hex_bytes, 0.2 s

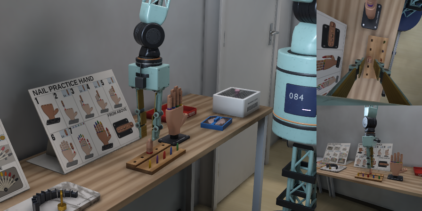R -30 521 1473, 0 100 0, 85 0 -53, 38. Camera 623, 0 28 96, 100 0 0

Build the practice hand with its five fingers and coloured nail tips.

8038018E6800800800C80
